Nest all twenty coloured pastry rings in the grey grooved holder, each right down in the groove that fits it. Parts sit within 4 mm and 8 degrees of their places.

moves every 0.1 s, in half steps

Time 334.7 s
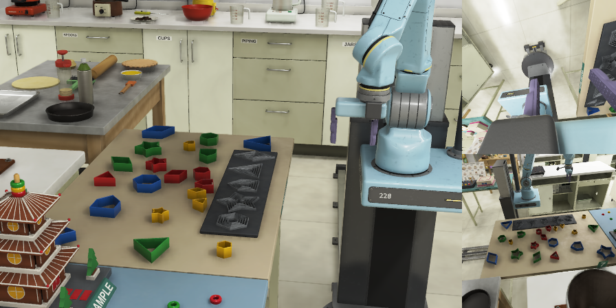C521 R575622578501600500401501516072e610531640

hold
B500500498
B501500491
B502500482
B503500473
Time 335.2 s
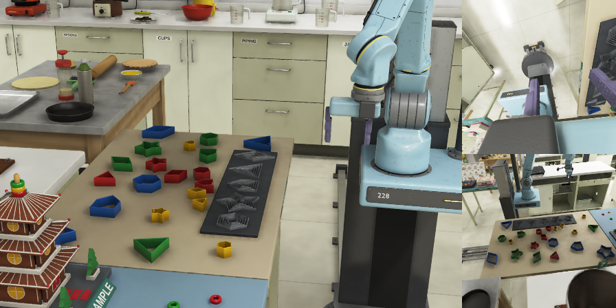C521 R571622580501600500402501520072e609531640

B503500465
B504500457
B505501450
B505501443
B506500437
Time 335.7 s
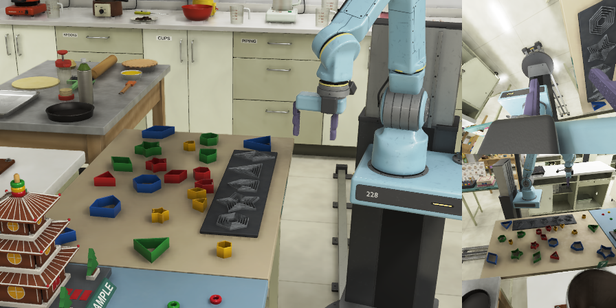C521 R555622587501600500406501535072e601531641

B507501431
B507503426
B507503422
B507502419
B508503418
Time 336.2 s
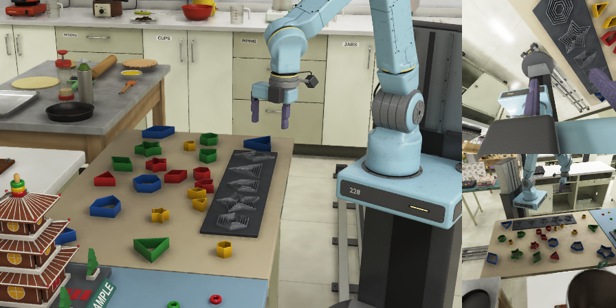C521 R527622608501600500422501562072e590531644

B507504418
B507504418
B506504420
B505505422
B505505426
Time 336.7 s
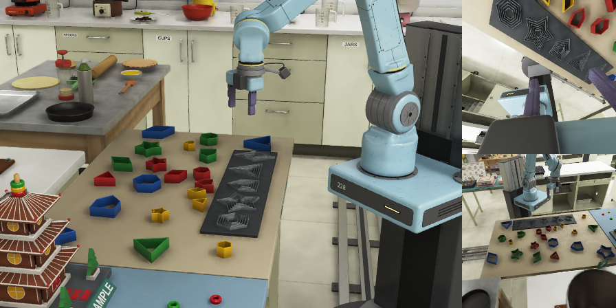C521 R510622635500600499444501583072e580531651

B505504429
B504504433
B503504440
B502503445
B501502453
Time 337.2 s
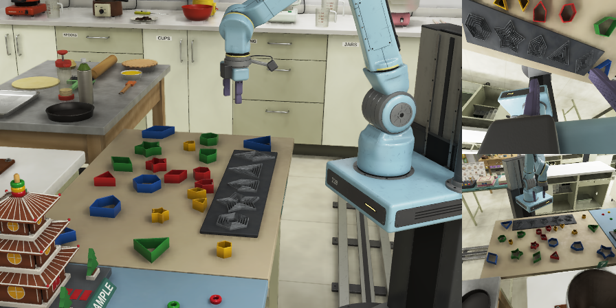C521 R504622659500600499465501594072e575531659

B500500461
B500500470
B500500478
B500500486
hold
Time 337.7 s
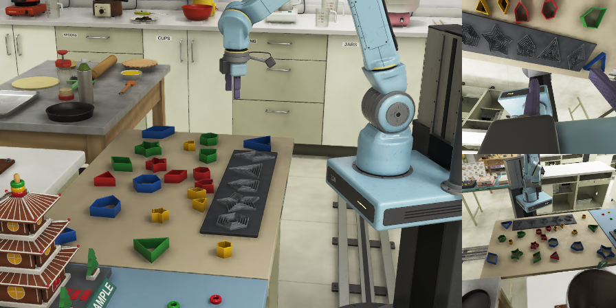C521 R503622669500600499473501596072e574531663

hold
hold
hold
R500502502500500500464
R495510509
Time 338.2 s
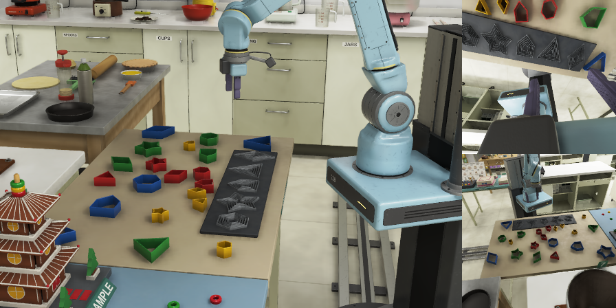C521 R503622670500600499473501596065e574531663

R489520520
R477538536500502500500
R470552553500504500500
R462568568500504500500
R455576580500504500500
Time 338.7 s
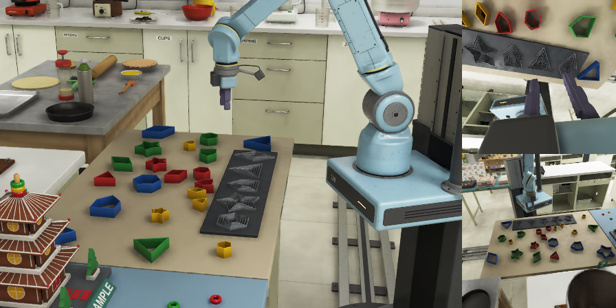C521 R495636683501600499476501597036e562536666

R452580584500504500500
R450578584500504502500
R452574584500504502500
R452572584500504500500
R452566584500504500500
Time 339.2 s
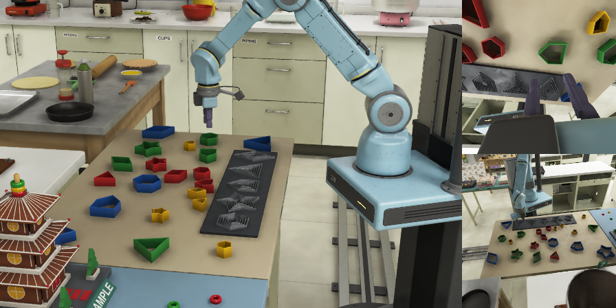C521 R482656706501600499480501598036e539551677

R452562584500504502500
R452558582500506502500
R455552578
R461542565500504500500
R471532549
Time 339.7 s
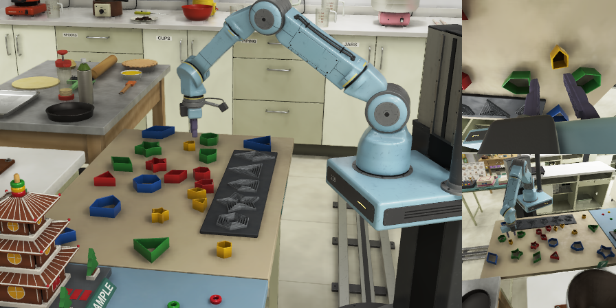C521 R470670726501600499483502599036e526568691

R480522531502502502500
R489516518
R495510509
hold
hold
R500500498
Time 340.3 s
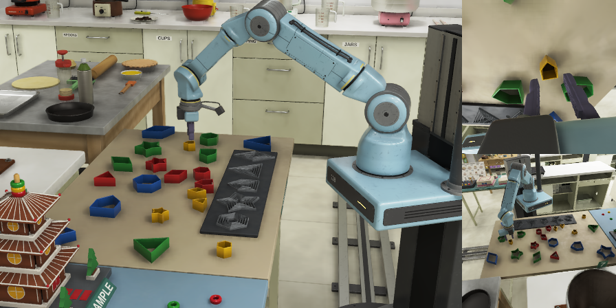C521 R468673730500600500484500599036e523574695

hold
hold
R502510500
R502520500
R500528502498498500500
R500528502
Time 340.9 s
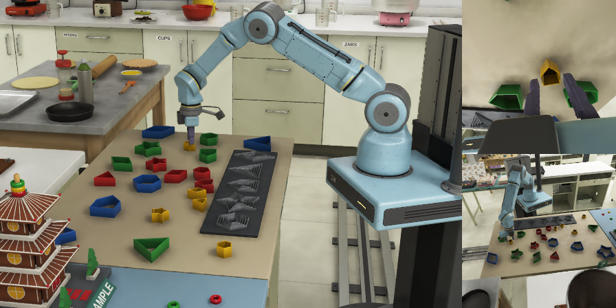C521 R468678730500600499483501599036e523576696

R501524504
R500518502
R498510502
hold
hold
hold
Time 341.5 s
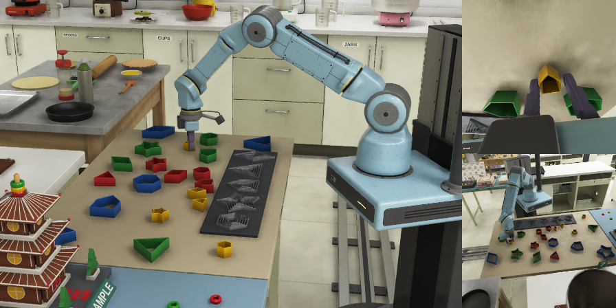C521 R468681730500600499483501599036e521578697

R502500500500500500489
hold
R500500500
hold
hold
R500500500500500500496
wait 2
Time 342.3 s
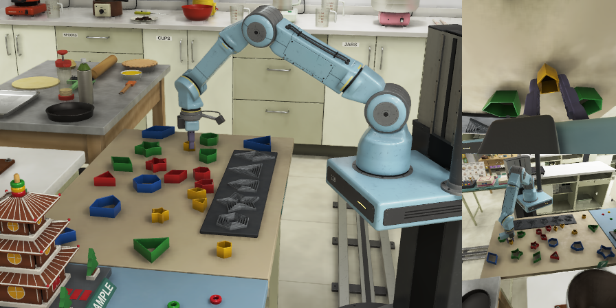C521 R468681730500600499483501599028e521578697

R500488500
R500476500
R500464500
R502458498
R506456489500502498500
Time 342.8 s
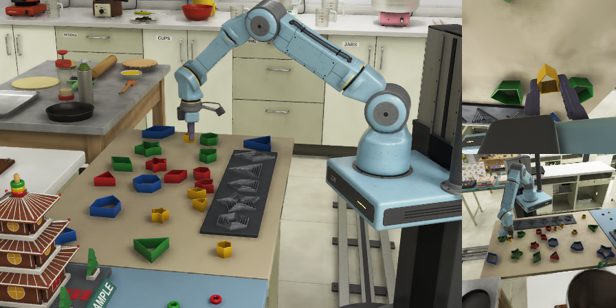C521 R469673730500600499483501599028e524574696

R513464476500504498500
R523476452500506500500
R536484432500508500500
R547488410500510500500e524450434
R553494397500512500500e525450427
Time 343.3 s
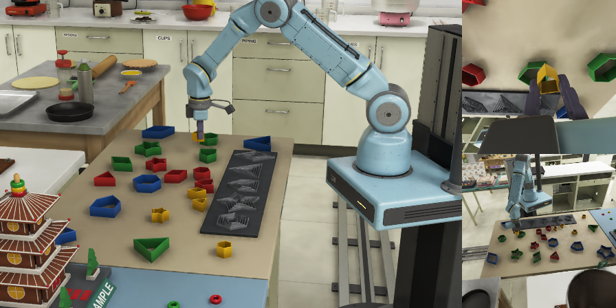C521 R478668713500600499491501600028e529563685

R556498390500512500500
R558500390500514500500
R558502390500514500500
R557500392500512498500
R556500390500512498500
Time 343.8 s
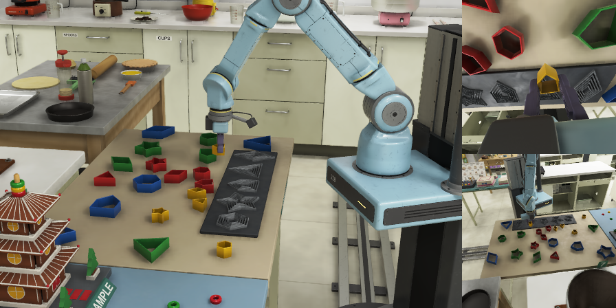C521 R493667683500600499503501600028e538551666

R555500393500512500500
R557502392500512500500
R554504399498512500500
R544508415498510500500
R535508434500508500500
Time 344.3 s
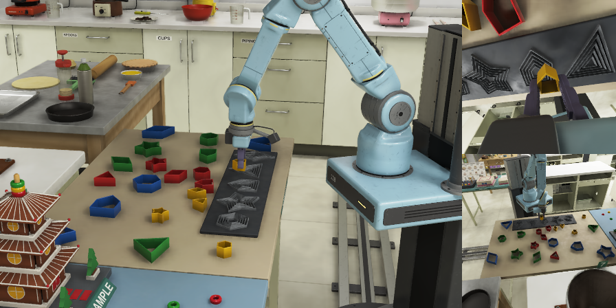C521 R506668659499600499513501599028e547546650

R522510458500506498500
R513510476
R504510489
hold
R498502500
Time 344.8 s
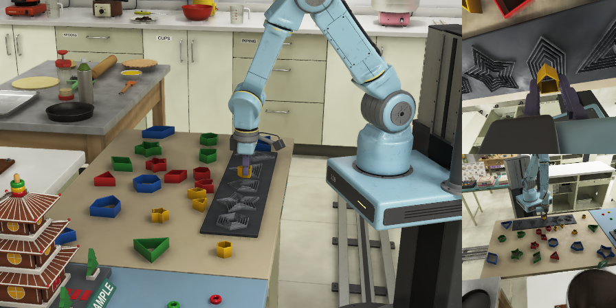C521 R510671652500600499516501599028e547547646

hold
hold
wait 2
R500512502
R502522502
R500528502
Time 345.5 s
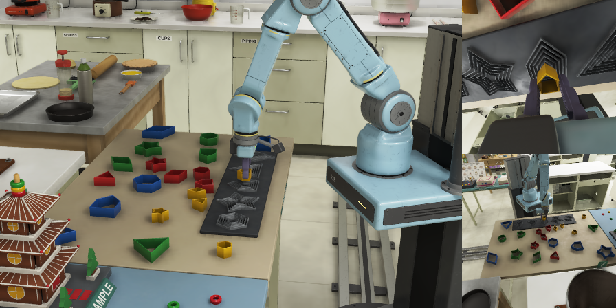C521 R510674653500600499516501599028e545548647

R500530500
R500526500
R500518500
R500508500
R500504500
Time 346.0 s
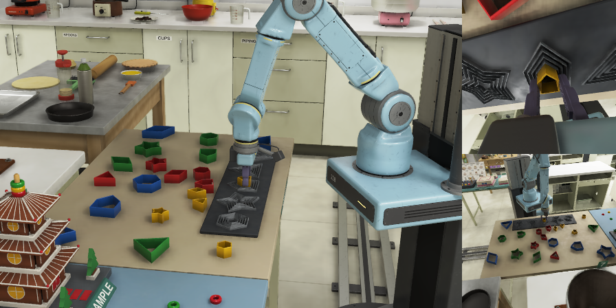C521 R510679653500600499516501599028e540552648

hold
hold
R500500500500500500520
hold
R500498500
R500492498
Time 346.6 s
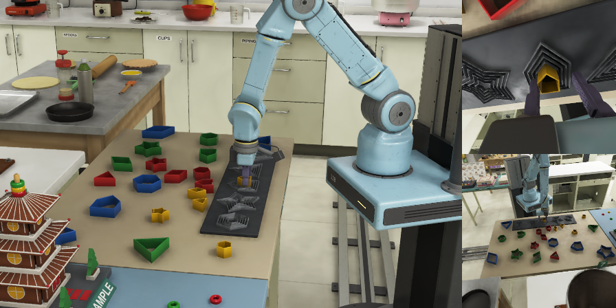C521 R510678653500600499516501599048e540552648

R500476498
R500464498
R492466499500498502500
R477478497500496500500
R457488494500490500500
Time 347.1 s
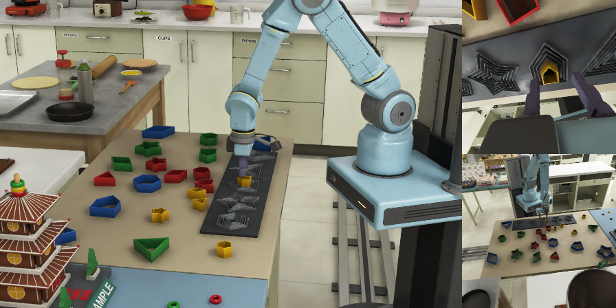C521 R506671652500600499514501599048e545548646

R440492491502486500500
R426496489502482500500
R417500488500480500500e466534487
R424506491500482500500
R442508491500486500500
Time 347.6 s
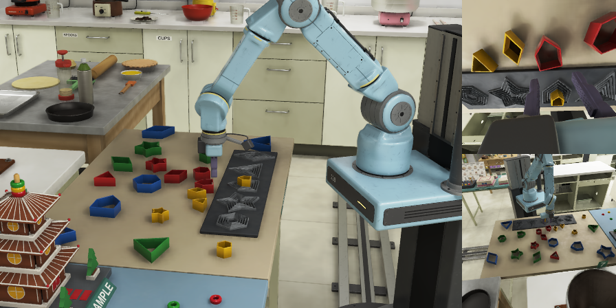C521 R488671649500600500498500600048e538555643

R463510494500490500500
R479510497
R492508499500498500500
R498506500
hold
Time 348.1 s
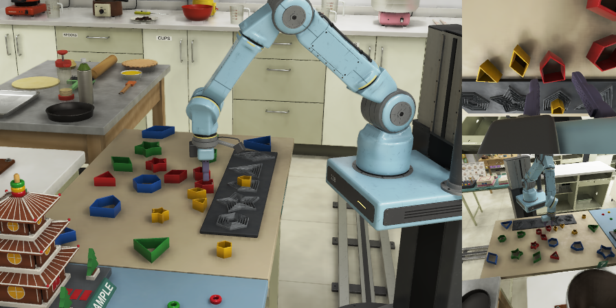C521 R483673648501600500493500600048e534559643

hold
hold
R500510500
R500520500
R500528500
R502530500
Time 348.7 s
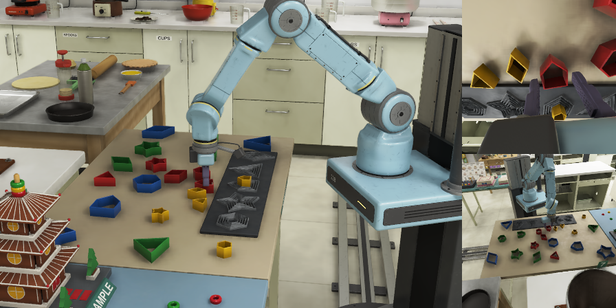C521 R483678648500600500494500600048e532561643

R500526502
R501518504
R501508504
hold
hold
R500500500500498500489
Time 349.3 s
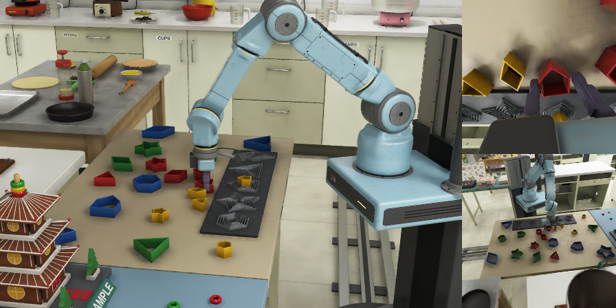C521 R483681649500600500493500600048e530563644

hold
hold
hold
hold
R500500500500500500495
hold
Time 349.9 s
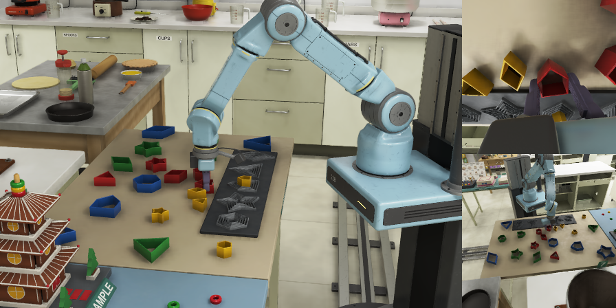C521 R483681649500600500493500600040e530563644

hold
R500488500
R500472500
R500454500
R502448500500502500500
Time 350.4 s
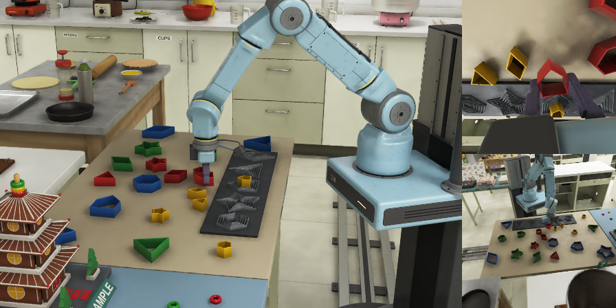C521 R483674649500600500493500600040e533560644

R508456501
R520470501500504500500
R539484504500510500500
R557488505500514500500
R574494505500518500500
